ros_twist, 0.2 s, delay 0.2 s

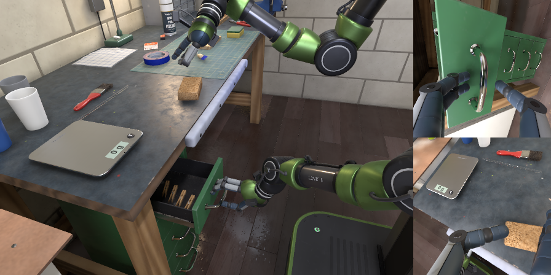R 600 -15 419, 49 38 -78, 50 -86 -11, 59, tips 0 27 116, 12 103 128, -12 103 128. L 475 50 42, 91 0 -42, -42 0 -91, 44, tips 0 32 145, 12 -29 146, -12 -29 146. Camera 270 587 691, 32 -74 -59, -93 -35 -7

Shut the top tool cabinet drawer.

right_twist: {linear: {x: 0.000, y: 0.000, z: 0.000}, angular: {x: 0.00, y: 0.00, z: 0.00}}
right_gripper: {position: 0.059}
right_thumb: {thumb_x: 0.000, thumb_y: 0.000, thumb_z: 0.000}
right_index: {index_x: 0.000, index_y: 0.000, index_z: 0.000}
right_middle: {middle_x: 0.000, middle_y: 0.000, middle_z: 0.000}
left_twist: {linear: {x: 0.209, y: -0.003, z: 0.003}, angular: {x: 0.00, y: 0.00, z: 0.00}}
left_gripper: {position: 0.048}
left_thumb: {thumb_x: 0.000, thumb_y: 0.000, thumb_z: 0.000}
left_index: {index_x: 0.000, index_y: 0.000, index_z: 0.000}
left_middle: {middle_x: 0.000, middle_y: 0.000, middle_z: 0.000}
